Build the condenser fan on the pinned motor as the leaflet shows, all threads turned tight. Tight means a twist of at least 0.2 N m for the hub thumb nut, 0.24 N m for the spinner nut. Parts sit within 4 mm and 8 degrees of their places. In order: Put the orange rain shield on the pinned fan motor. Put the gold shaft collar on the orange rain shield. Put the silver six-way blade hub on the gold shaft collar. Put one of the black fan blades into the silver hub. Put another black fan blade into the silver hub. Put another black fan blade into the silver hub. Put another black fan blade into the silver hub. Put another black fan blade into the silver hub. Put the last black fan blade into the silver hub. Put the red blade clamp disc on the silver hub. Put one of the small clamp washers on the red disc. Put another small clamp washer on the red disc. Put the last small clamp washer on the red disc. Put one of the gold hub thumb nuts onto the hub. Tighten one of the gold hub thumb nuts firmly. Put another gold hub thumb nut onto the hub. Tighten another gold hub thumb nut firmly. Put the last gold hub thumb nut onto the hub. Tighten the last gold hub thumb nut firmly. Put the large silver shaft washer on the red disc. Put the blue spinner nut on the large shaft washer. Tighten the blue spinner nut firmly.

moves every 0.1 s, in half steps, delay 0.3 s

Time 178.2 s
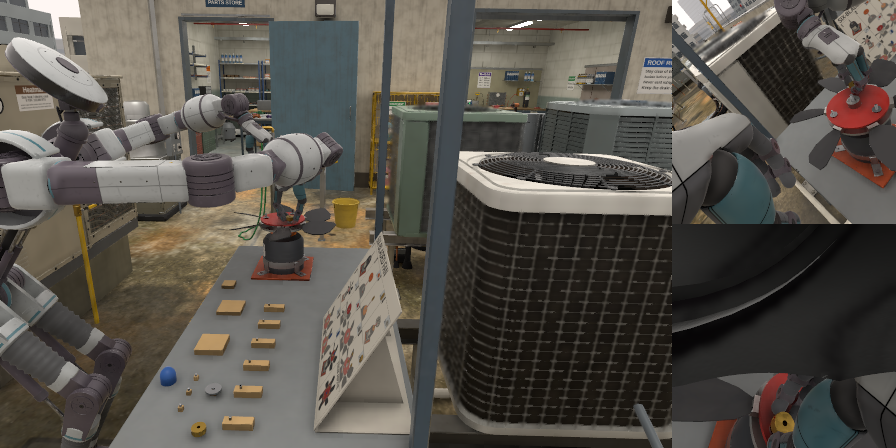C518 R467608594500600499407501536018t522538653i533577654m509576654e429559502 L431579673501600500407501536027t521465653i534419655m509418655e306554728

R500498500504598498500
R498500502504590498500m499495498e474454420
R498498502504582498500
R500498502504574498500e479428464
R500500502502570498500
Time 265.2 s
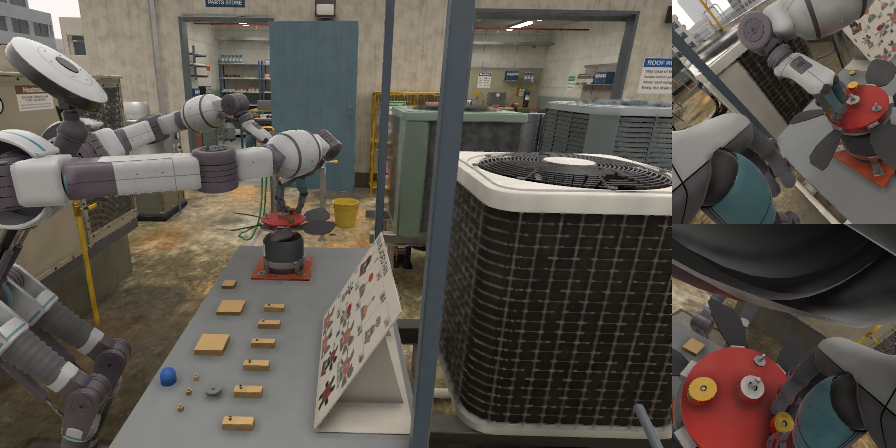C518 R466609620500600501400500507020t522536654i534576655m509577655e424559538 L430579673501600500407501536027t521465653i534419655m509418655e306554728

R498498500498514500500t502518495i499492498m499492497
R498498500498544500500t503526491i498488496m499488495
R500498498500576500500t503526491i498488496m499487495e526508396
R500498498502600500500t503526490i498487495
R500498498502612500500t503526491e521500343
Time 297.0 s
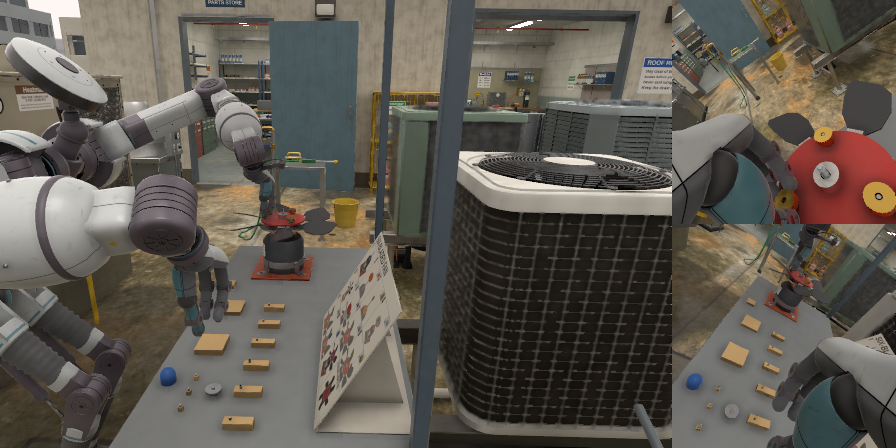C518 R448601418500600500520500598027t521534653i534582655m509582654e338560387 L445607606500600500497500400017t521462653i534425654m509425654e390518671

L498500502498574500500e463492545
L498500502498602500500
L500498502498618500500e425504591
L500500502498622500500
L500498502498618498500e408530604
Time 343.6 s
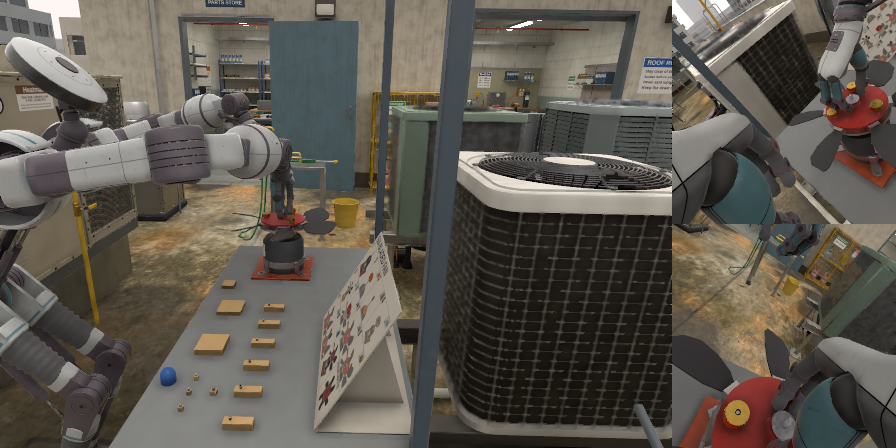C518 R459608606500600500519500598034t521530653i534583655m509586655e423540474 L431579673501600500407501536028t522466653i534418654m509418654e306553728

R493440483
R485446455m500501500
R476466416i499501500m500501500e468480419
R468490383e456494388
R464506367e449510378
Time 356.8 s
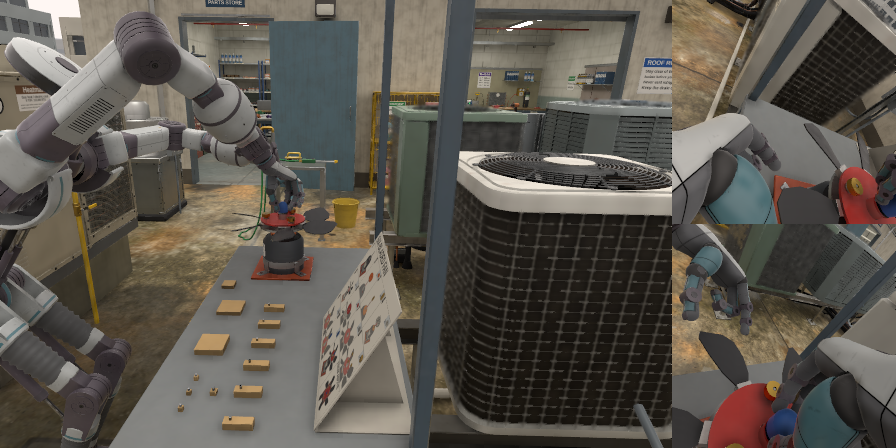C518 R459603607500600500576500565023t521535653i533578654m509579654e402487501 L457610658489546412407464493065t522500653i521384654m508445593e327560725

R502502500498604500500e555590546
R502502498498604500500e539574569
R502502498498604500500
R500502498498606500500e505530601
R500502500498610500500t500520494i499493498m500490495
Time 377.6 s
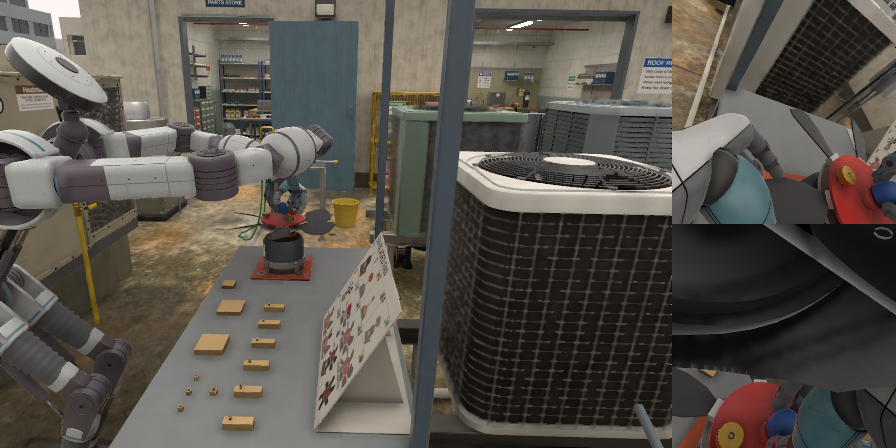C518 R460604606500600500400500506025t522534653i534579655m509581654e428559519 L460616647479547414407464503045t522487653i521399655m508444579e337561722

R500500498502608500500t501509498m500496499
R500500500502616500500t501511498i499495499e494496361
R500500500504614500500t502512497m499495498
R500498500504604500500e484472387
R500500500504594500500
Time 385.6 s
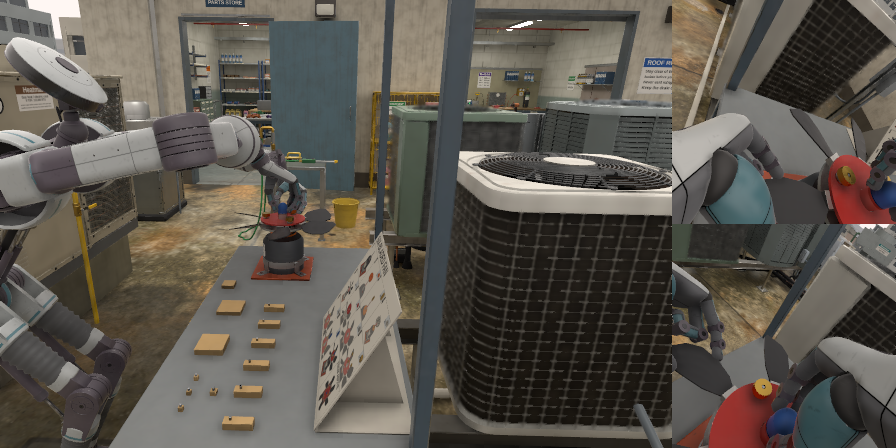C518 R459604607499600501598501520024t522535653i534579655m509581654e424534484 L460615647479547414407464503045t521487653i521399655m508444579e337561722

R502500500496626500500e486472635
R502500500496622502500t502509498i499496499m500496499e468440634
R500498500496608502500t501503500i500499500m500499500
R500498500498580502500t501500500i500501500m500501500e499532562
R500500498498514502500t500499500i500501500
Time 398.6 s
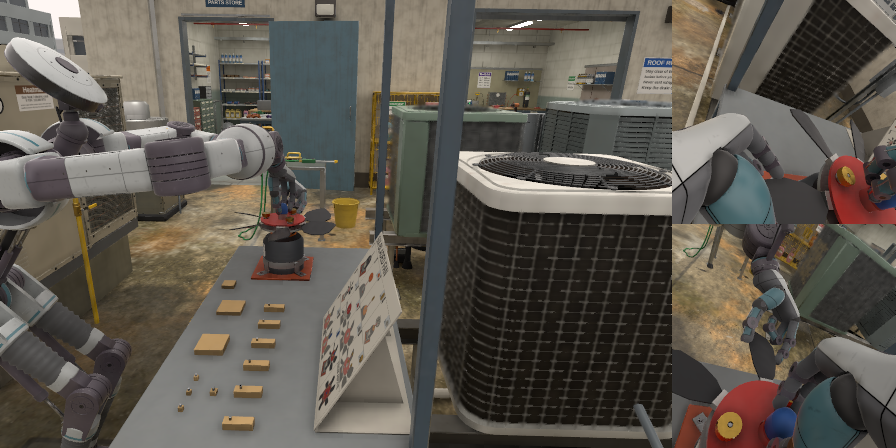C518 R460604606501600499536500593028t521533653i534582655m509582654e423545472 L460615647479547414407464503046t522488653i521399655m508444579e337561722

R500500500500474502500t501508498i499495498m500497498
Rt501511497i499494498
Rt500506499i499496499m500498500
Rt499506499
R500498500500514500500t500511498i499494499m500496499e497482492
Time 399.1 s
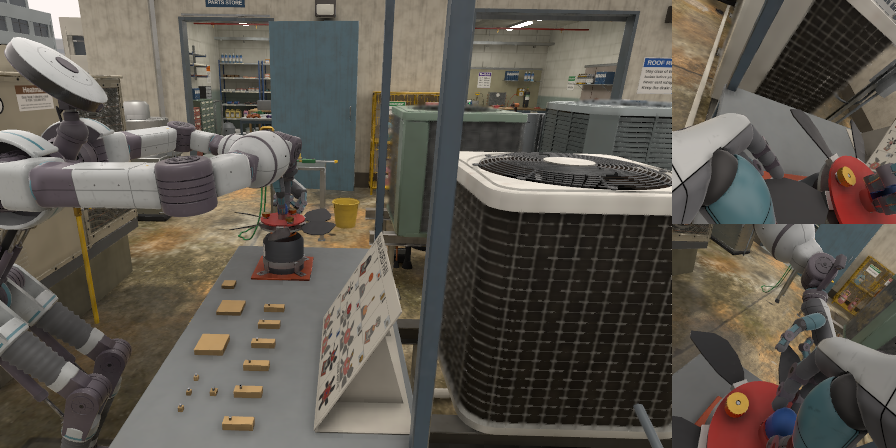C518 R460605607500600500496500600025t522535653i534581655m509580654e425556475 L460615647479547414407464503046t522488653i522399655m508444579e337561722

R500500500500536500500t500517495i499491497m500493497
R500500500500556500500t501519495i499490497m500492497
R500500500500566500500i498490497m500491497e489438483
R502498500500570500500t505519495i498490498m499490497
R502498498500574500500t508522494i498489497m499489496e498478502
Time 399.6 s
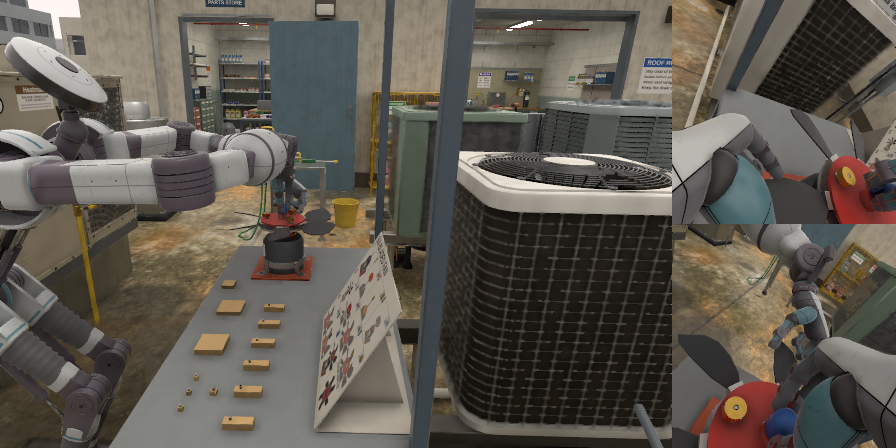C518 R459605606500600500512500599023t519536652i534580654m509579654e425553474 L460615647479547414407464503046t522488653i521399655m508444579e337560722

R502498498500576500500t509526492i497487496m499487495e505524510 Le500500500
R500500500500574500500t510526492
R500498500498566498500m499487495
R500498500498546498500t511526492i497487496
hold
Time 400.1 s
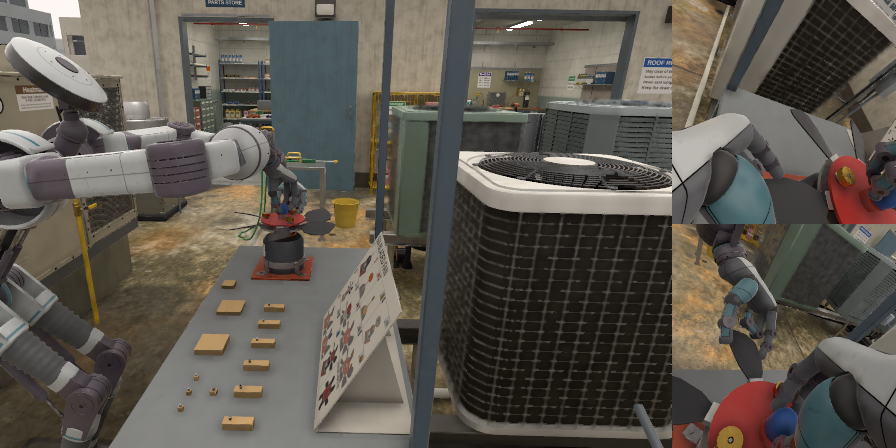C518 R459605606499600500563500578021t516537652i535579654m509579654e424546472 L460615647480547414407464503046t522488653i522399655m508444579e337561722

R500498498500508500500t514526492
hold
hold
R500498500t514524493i498488496m499488495
Rt507511498i499495499m500494498
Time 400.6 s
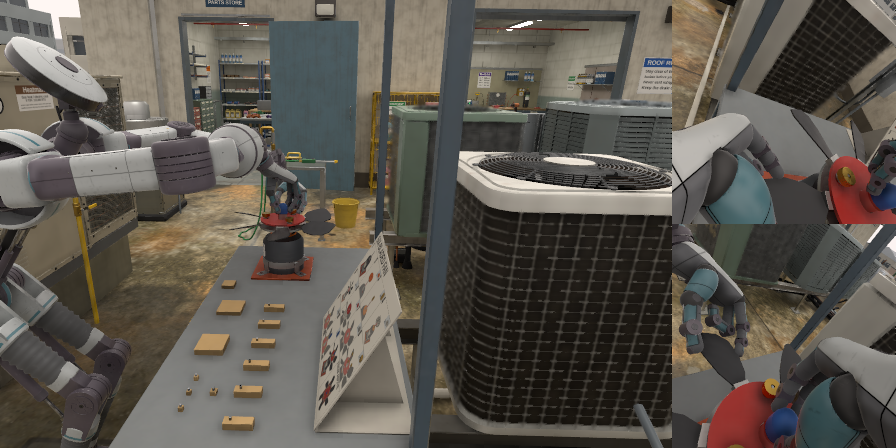C518 R459605606500600500584500554021t514537652i534578654m509579654e425545477 L460615647479547414407464503046t522488653i522399655m508444579e337560722

Rt499500500i499500500m501500500
Rt500499500i499501500m500501500
hold
R498500500t501500500i500501500m499501500
Rt501499500i500501500m500502500
Rt502495500i500505500m500505500
Rt505494500i500506499m500505499
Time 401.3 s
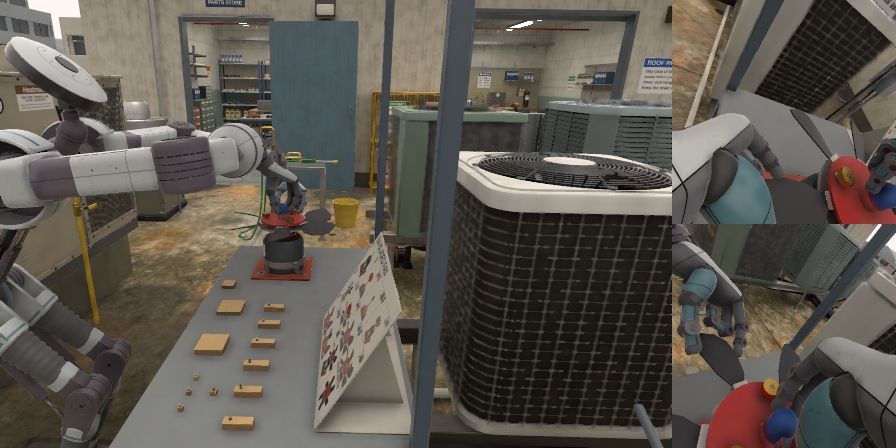C518 R459605606500600500585500553025t513535652i534580655m509581655e425545477 L460615647479547414407464503046t522488653i522399655m508444579e337560722

Rt506496501i500504500m500502500
Rt505499501
Ri500499500
hold
R502500500500488500500
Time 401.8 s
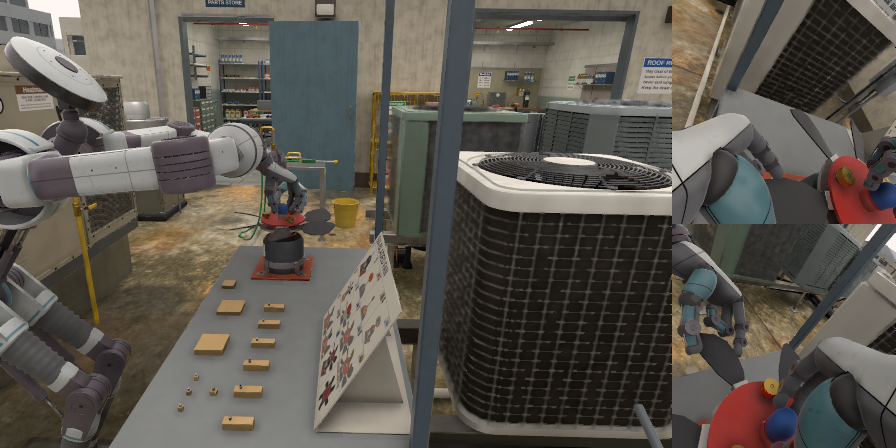C518 R459604606500600500585500553036t518530653i534586654m509586654e425545477 L460615647479547414407464503046t522488653i522399655m508444579e337560722

R502500500500474500500
R502502500500460500500
R500502500500450500500t501501500m500499500
R500500500500444500500t501505500i499496500m500496500e496516476
R502498500500442500500t500506500m500495500
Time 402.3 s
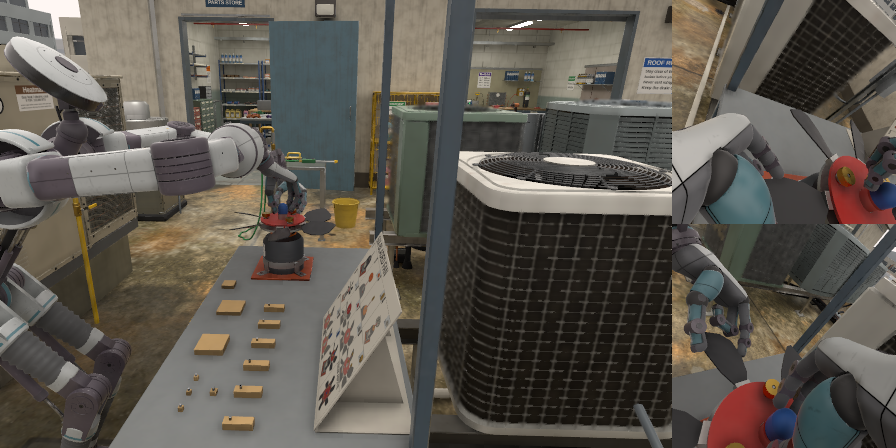C518 R459604606500600500580500560035t521530653i534585654m509586655e424546475 L460615647479547414407464503046t522488653i522399655m508444579e337560722

R500500500500448502500t500505500i500496500m500495500
R500500500502456502500t500504500i500501500m500498500
R500500500502472500500t500503499i500499500m500499499
Rt500506498i499497499m500497498
Rt500506498
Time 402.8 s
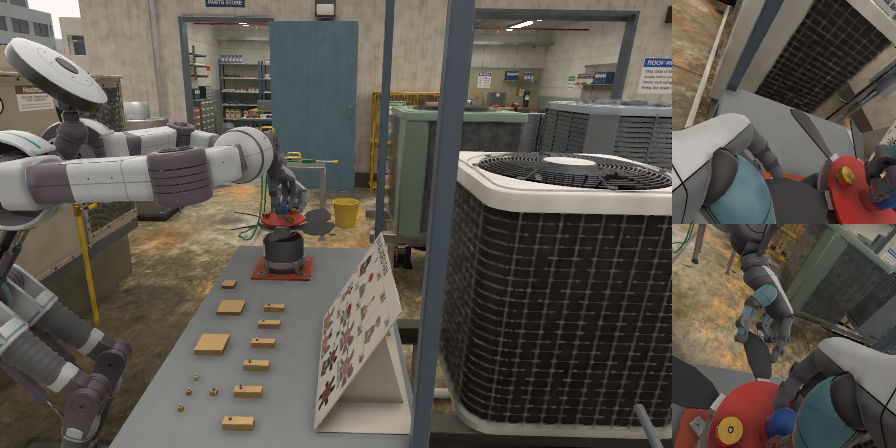C518 R459604606501600499548500588027t521534653i533583655m509582655e424551472 L460615647479547414407464503046t522488653i522399655m508444579e337561722

R498500502500500502500t500507498m500496499
Rt500508498i500497499
Rt500510498i500496500m500495499
Rt500511497i500495499m500495498
R498500502500512500500t501519495i499491498m500491497e498486498
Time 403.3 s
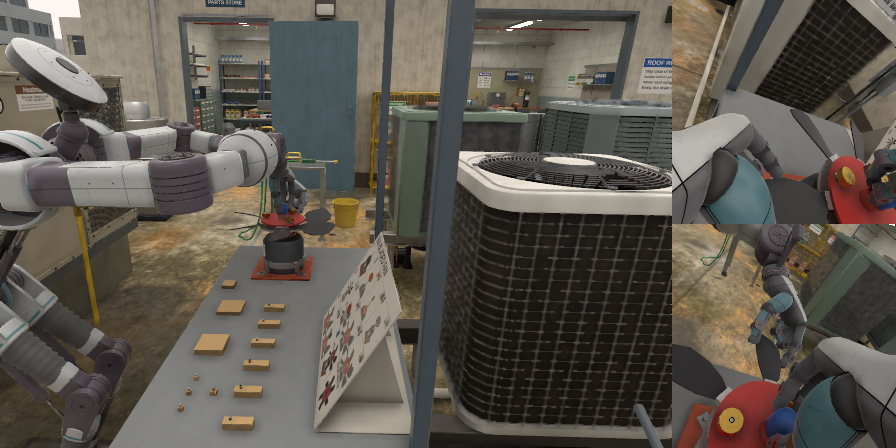C518 R459605606500600500533500594025t522536653i533582654m508581654e424554471 L460615647479547414407464503046t522488653i522399655m508444579e337561722

R498500500500526500500t502526491i498488496m500488495
R498498500498542500500m500488495
R500498500498554500500t503526491i498488497m500486495
R500498500500562500500t506526492e501466518
R502498500500564500500
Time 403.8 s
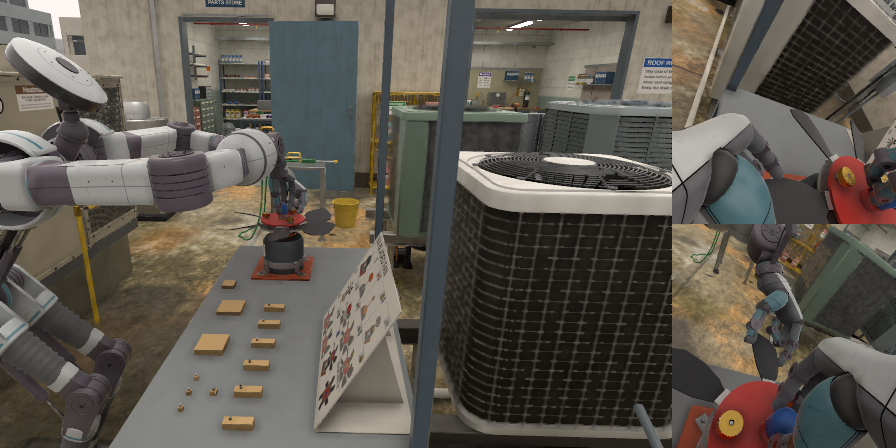C518 R459605606500600500541500591022t520537653i534580654m508580654e424552471 L460615647479547414407464503046t522488653i522399655m508444579e337561722

R502498498498558500500
R504498498498550500500t513526492m499484494e504474530
R504498496498534498500
R502498496498518498500t516526492 Lt496490499i502510499
R502498494498508500500
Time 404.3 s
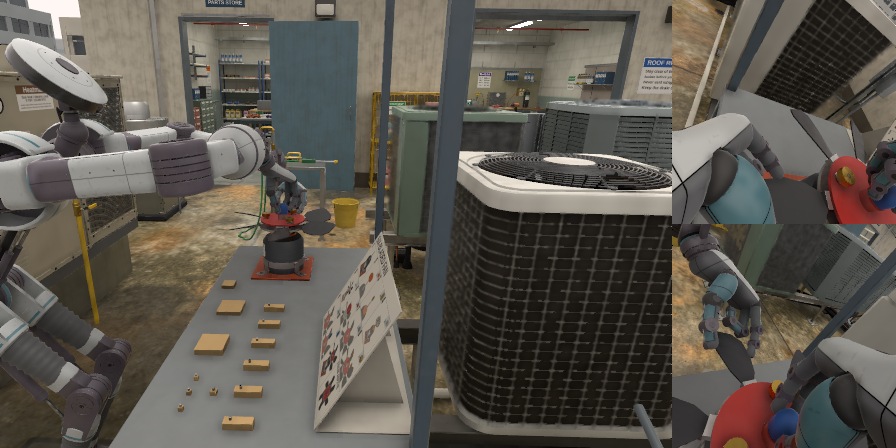C518 R459605607499600501579500562021t513538652i535578654m509581655e424546475 L460615647480547414407464503046t522488653i522399655m508444579e337561722

Rt517527491
R502498496t514524493i497491497m499486495 Lt497491500i501509500
Rt505511497i499495498m499495498 Lt498496500i500504500
Rt497500500i500498500m500502501 Lt500499500i500499500
Rt497500500i500499500m500502500 Lt500501500
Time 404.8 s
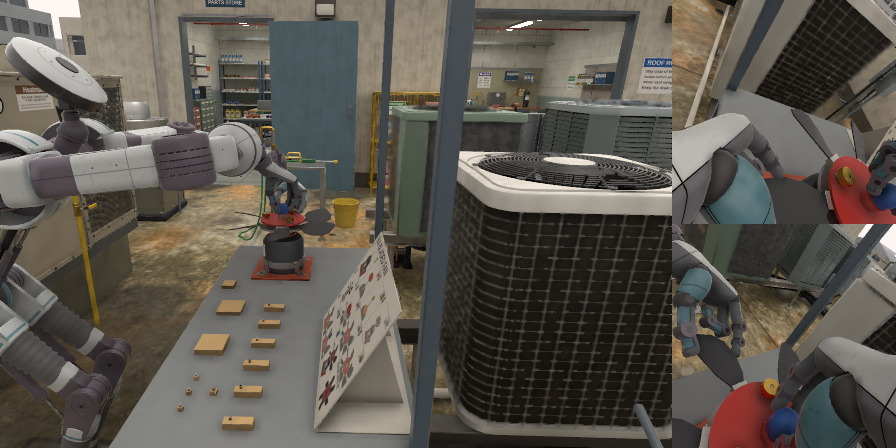C518 R459605606500600501587499549021t516538652i534579655m509580654e425543477 L460615647479547414407464503046t522488653i523399654m508444579e337561722

Rt498499500i500499500m500502500 Li500499500
Ri500500499 Lt499501500i500499500
Rt500499499i500501499m500502500 Lt499501500i500498500
Rt502494500i500505500m500505500 Lt499505500i500494500m500501502
Rt505493500i499505500 Lt499509500i500490500m500501507
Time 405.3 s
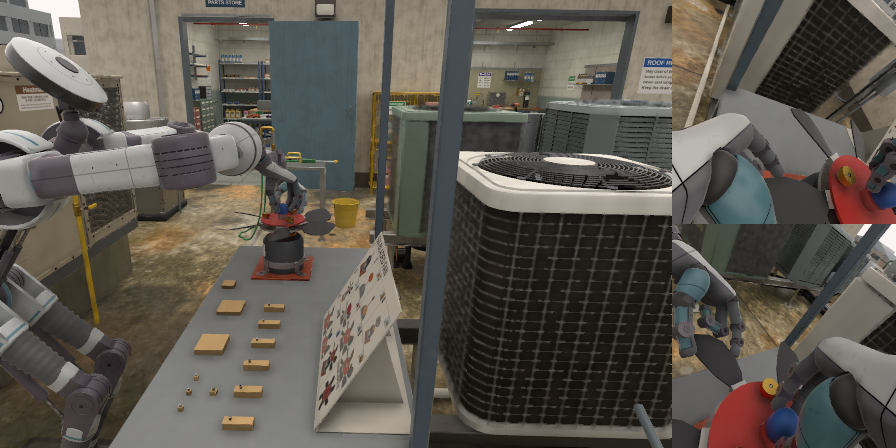C518 R459605606500600500587500549025t513536653i535581655m509582655e425543478 L460615647479547414407464503048t523489653i523397654m508444579e337561722

Rt506496501m500502500 Lt499507500i499493500m500502509
Rt505499501i499501500m500499500 Lt499502500m500501509
Lt500499500i499500500m500500506
Rt502501500 Lm500499504
R500490500 L501496508m500499503
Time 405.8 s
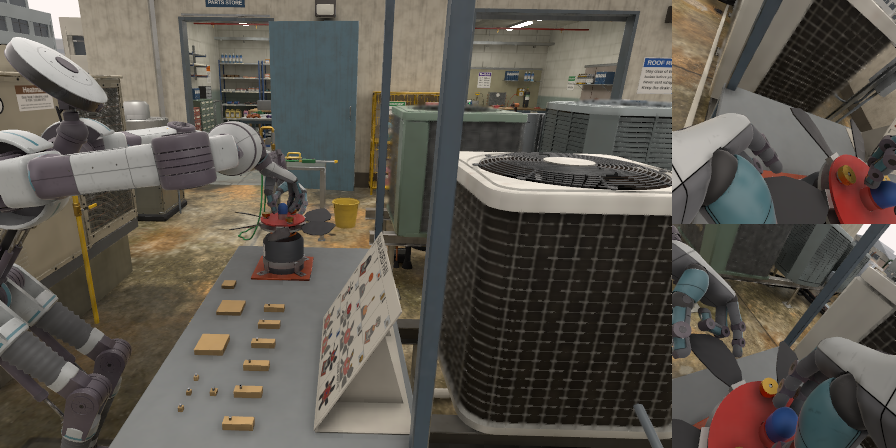C518 R459604606500600500588500548036t517530653i534586654m509587655e425543478 L460616647479547414407464503060t522497653i522388655m508446585e337561722

R500474500t501500500 L505490520m500499503
R498450496 L509476539m500500502
R495428492e490460493 L514464555
R482412471e482452469 L517448567m500500499
R466408443e472448444 L519434570m500500499
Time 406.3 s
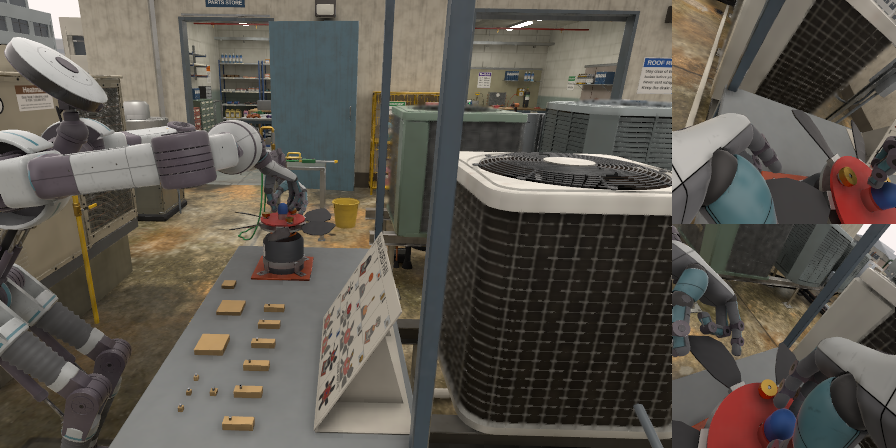C518 R459603606500600500588500548035t521531653i534586654m509586655e424542478 L460615648479547414407464503060t522497653i521388655m508445592e337561722

R454416416e464456421 L517428567
R447424404 L516424561
R445436402 L512438549
R447450408 L510458533
R457468427e461486431 L507480517
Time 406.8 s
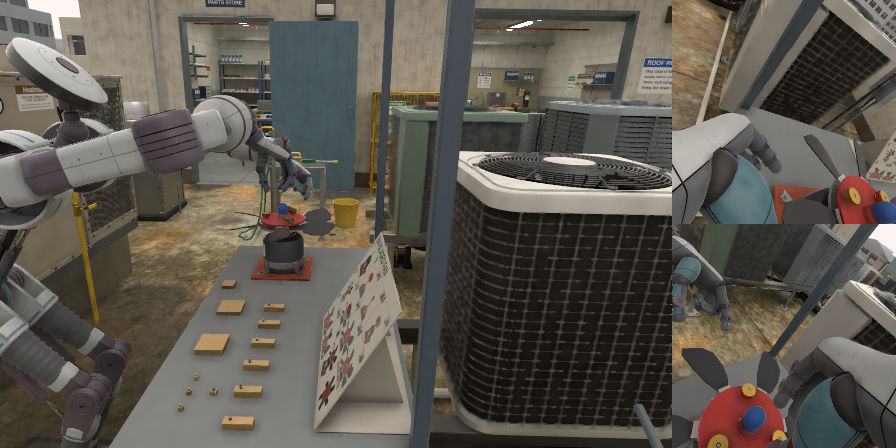C518 R453582596501600500588499548035t521530653i534586654m509586655e419531467 L464601665479547414407464503060t522497653i521388655m509445593e337558722

R472488450
R486498475 L502500502
hold
R500500500498500502500
hold
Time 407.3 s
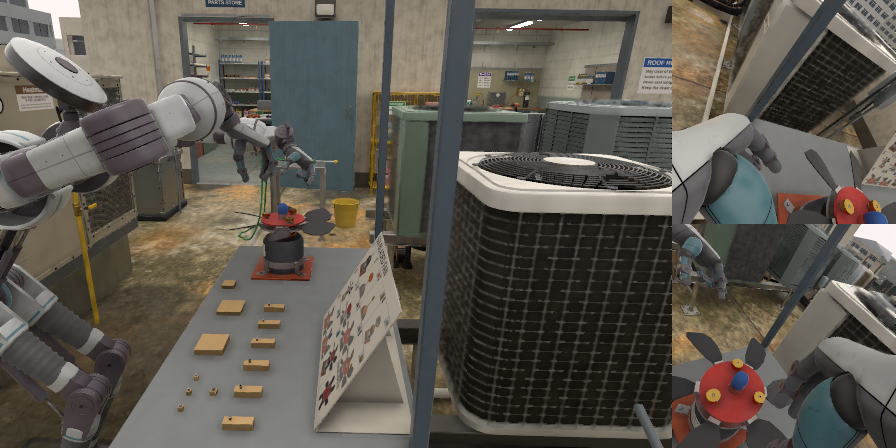C518 R442571576501600501588499548035t521530653i534586654m509586655e409527447 L466591672479547414407464503060t522497653i521388655m509445593e338556721

hold
hold
hold
hold
hold
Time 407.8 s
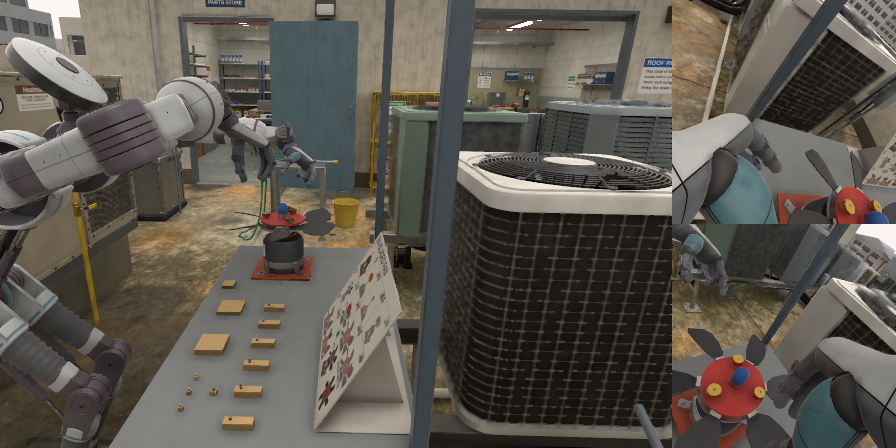C518 R441571575500600500588500548035t521530653i534586654m509586655e409527447 L466592673479547414407464503060t522497653i521388655m509445593e338556721

hold
hold
hold
hold
hold
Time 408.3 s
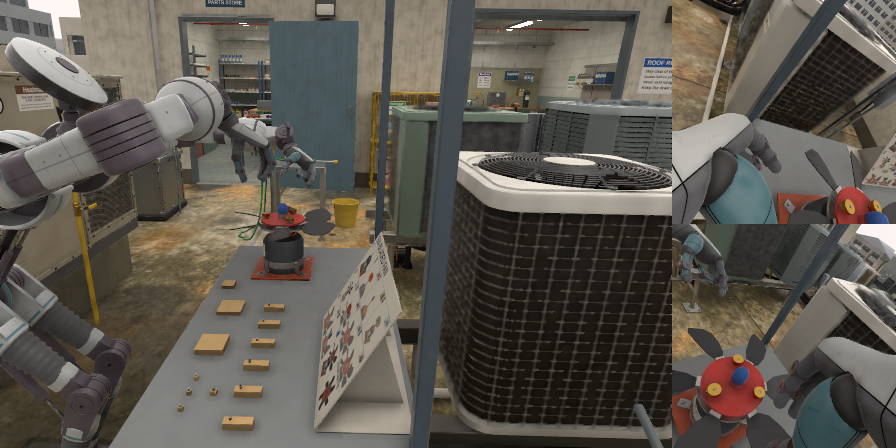C518 R441571575500600500588500548035t521530653i534586654m509586655e409527447 L466592673479547414407464503060t522497653i521388655m509445593e338556721

hold
hold
hold
hold
hold
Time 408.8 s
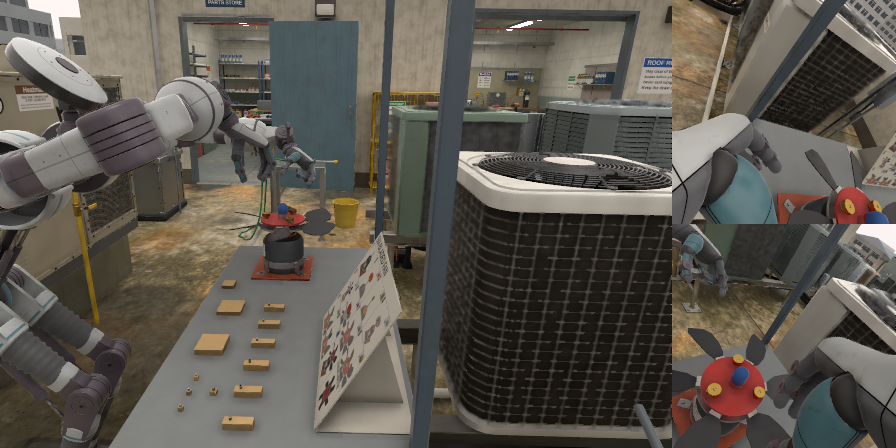C518 R441571575500600500588500548035t521530653i534586654m509586655e409527447 L466592673479547414407464503060t522497653i521388655m509445593e338556721

done
